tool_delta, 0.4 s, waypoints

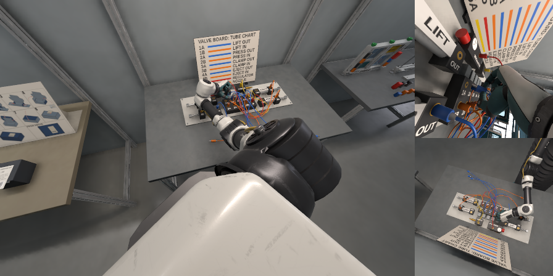R 139 608 644, 77 63 -9, 11 0 99, 1, tips 19 35 106, 19 57 107, 7 45 62, -11 43 56, -22 41 50. Base. Head -45 60. Camera 695, 0 87 50, 100 0 0

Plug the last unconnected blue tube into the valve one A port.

R505500503499502498499t501506497i501495498m500500500r500500500l500500501 B500500500
